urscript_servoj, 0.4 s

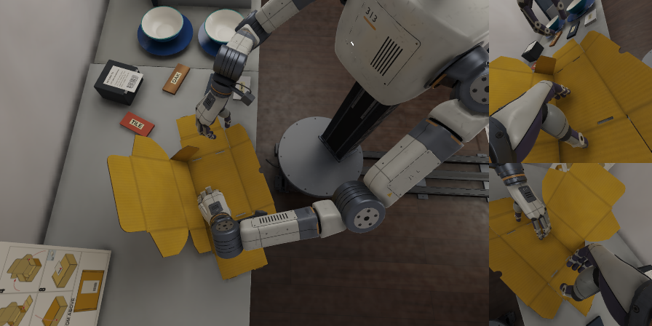R joints 26 26 -28 120 28 -96 43, 501 -131 908, -12 18 -98, 99 2 -12, 38, tips 15 20 124, 21 73 125, 4 73 125, -13 74 122, -28 75 109. L joints 55 11 -47 46 80 -80 -81, 621 55 806, -1 -3 -100, 15 99 -3, 96, tips 16 11 123, 21 -104 125, 4 -104 126, -13 -107 122, -28 -104 102. Torso joints 709. Base. Camera 662 229 1728, -19 -26 -95, -83 55 1
servoj([0.4455, 0.4529, -0.4838, 2.0863, 0.4916, -1.6746, 0.7461]) # right
rq_move(155) # right
set_thumb([0.015, 0.020, 0.124]) # right
set_index([0.021, 0.073, 0.125]) # right
set_middle([0.004, 0.073, 0.125]) # right
set_ring([-0.013, 0.074, 0.122]) # right
set_little([-0.028, 0.075, 0.109]) # right
servoj([0.9596, 0.1833, -0.8135, 0.7972, 1.4001, -1.3902, -1.4079]) # left
rq_move(0) # left
set_thumb([0.016, 0.011, 0.123]) # left
set_index([0.021, -0.104, 0.125]) # left
set_middle([0.004, -0.104, 0.126]) # left
set_ring([-0.013, -0.107, 0.122]) # left
set_little([-0.028, -0.104, 0.102]) # left
set_torso([0.709])
set_base([0.000, 0.000, 0.0000])

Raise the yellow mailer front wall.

servoj([0.2149, 0.5121, -0.7235, 2.3108, 0.2145, -1.3295, 0.6249]) # right
rq_move(161) # right
set_thumb([0.015, 0.021, 0.124]) # right
set_index([0.021, 0.072, 0.125]) # right
set_middle([0.004, 0.072, 0.125]) # right
set_ring([-0.013, 0.073, 0.122]) # right
set_little([-0.027, 0.075, 0.109]) # right
servoj([1.0118, 0.1364, -0.8124, 0.6554, 1.4076, -1.4038, -1.5009]) # left
set_thumb([0.015, 0.013, 0.123]) # left
set_index([0.021, -0.106, 0.125]) # left
set_middle([0.004, -0.105, 0.125]) # left
set_ring([-0.013, -0.106, 0.122]) # left
set_little([-0.029, -0.105, 0.102]) # left
set_base([0.000, 0.000, 0.0005])
